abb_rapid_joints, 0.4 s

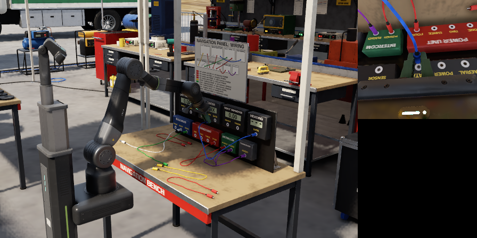R joints -3 32 73 -2 44 4, 702 -33 202, 52 0 -86, -1 100 0, 12. Torso joints 339. Base. Camera -794 -1802 878, 57 77 -28, 81 -59 0
MoveAbsJ [-3.4,32.0,72.7,-2.3,44.1,4.2], vmax, fine, tool0;
g_MoveTo 11.7;
Set_torso [339.2];
Set_base [0.0,0.0,0.0];

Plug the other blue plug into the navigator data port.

MoveAbsJ [-3.5,32.6,72.1,-2.8,43.6,4.7], vmax, fine, tool0;
g_MoveTo 0.0;
Set_base [0.1,0.0,0.0];
